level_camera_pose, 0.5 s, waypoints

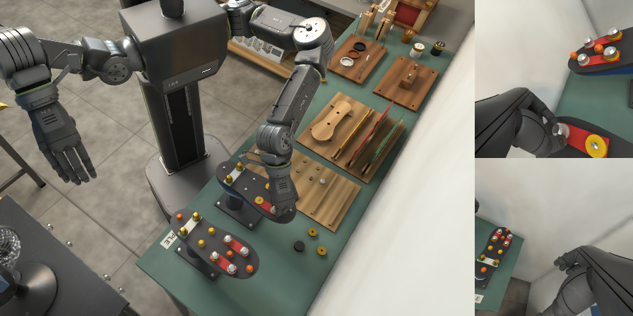R -284 539 361, 0 100 0, 52 0 -85, 81, tips 13 -10 103, 18 89 104, 3 90 105, -11 90 102, -24 88 86. L 113 817 387, 0 100 1, -28 -1 96, 5, tips 12 -27 104, 13 -52 105, 5 -37 56, -8 -34 50, -17 -34 45. Base. Camera 1015, 1 83 55, 100 -2 0
R429635340500600500552500415081t500500500i500500500m500500500r500500500l500500500 L528704347500600501472499596005t500500500i500500500m500500500r500500500l500500500 B500500500

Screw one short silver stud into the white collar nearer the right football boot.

L528704347500600500562500578000t501486495i503515494m500499497r499498498l500499498
